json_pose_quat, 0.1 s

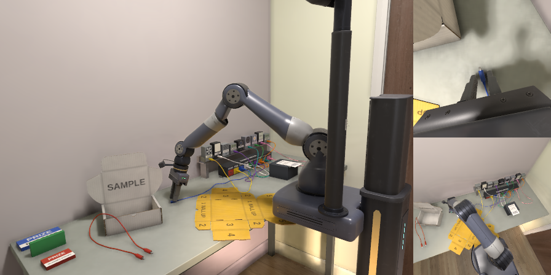R 594 283 25, 9 28 -96, 95 -31 0, 25. Base. Camera -400 1043 549, 70 -69 -20, -71 -70 -4
{"arm": {"position": [0.594, 0.283, 0.025], "rotation": [0.087, -0.800, -0.581, -0.121], "gripper": 0.025}, "base": [0.000, 0.000, 0.000]}

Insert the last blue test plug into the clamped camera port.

{"arm": {"position": [0.593, 0.283, 0.015]}}
